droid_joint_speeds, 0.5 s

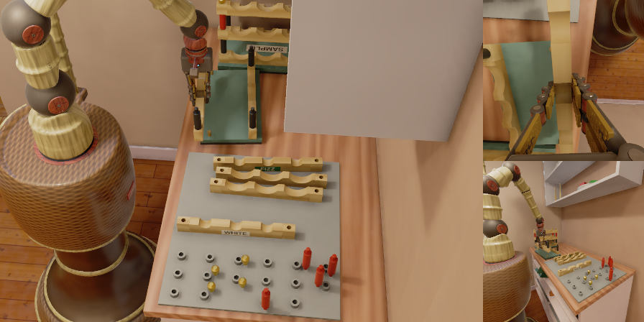R joints -43 -2 41 107 -1 33 -58, 353 294 137, 1 0 -100, -98 -20 -1, 25. Torso joints 234. Base. Camera 780 -1079 1484, -14 64 -76, 98 21 -1

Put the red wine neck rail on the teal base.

[-0.10, 0.10, 0.04, -0.06, 0.00, -0.08, 0.10, 1.00, 0.000, 0.000, 0.000, 0.000]
